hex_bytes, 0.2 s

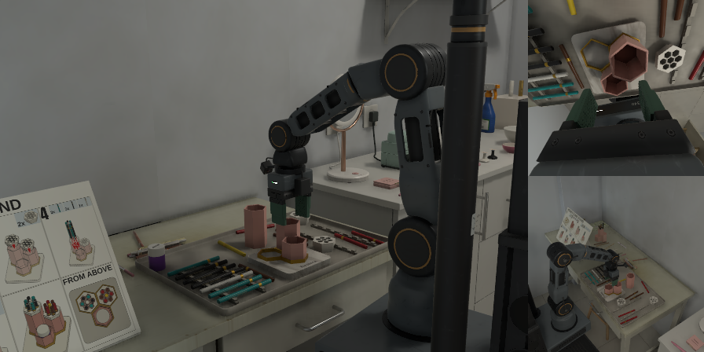R 53 414 1257, 1 100 0, 73 -1 68, 66. Base. Camera 537, -1 25 97, 100 2 0

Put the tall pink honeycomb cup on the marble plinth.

9E38537228018087874C2800800800
